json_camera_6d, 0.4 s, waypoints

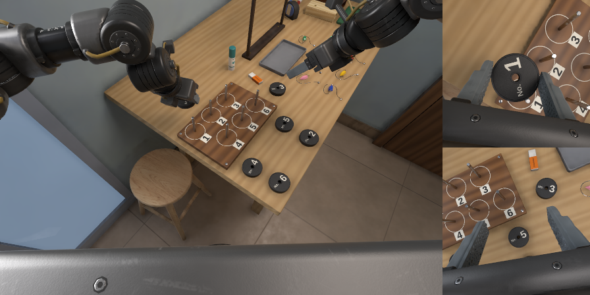R 213 -214 585, -37 7 93, 75 -57 34, 78. L -104 -145 643, 15 3 99, 96 25 -15, 59. Camera 607, 0 -51 -86
{"right": {"position": [0.213, -0.214, 0.585], "rotation": [-0.548, -0.821, -0.159, 0.751, -0.567, 0.340], "gripper": 0.078}, "left": {"position": [-0.104, -0.145, 0.643], "rotation": [0.253, -0.967, -0.011, 0.956, 0.252, -0.151], "gripper": 0.059}}

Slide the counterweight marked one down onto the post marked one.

{"right": {"position": [0.214, -0.213, 0.585], "rotation": [-0.548, -0.821, -0.160, 0.751, -0.567, 0.339], "gripper": 0.078}, "left": {"position": [-0.084, -0.104, 0.634], "rotation": [0.275, -0.961, -0.006, 0.948, 0.272, -0.166], "gripper": 0.048}}
